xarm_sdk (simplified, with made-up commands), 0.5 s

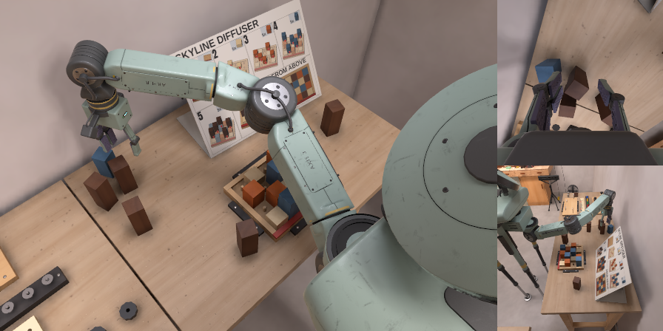R 796 189 1002, -2 0 -100, -84 -54 1, 63. Base. Camera 134 318 1749, 46 -36 -81, -62 -79 0
arm.set_servo_cartesian([796.0, 189.5, 1002.4, 179.4, 0.6, -57.2])
arm.set_gripper_position(443)
base.move(0.0, 0.0, 0.0)

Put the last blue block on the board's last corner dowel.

arm.set_servo_cartesian([858.5, 234.7, 979.4, 180.2, -0.1, -56.7])
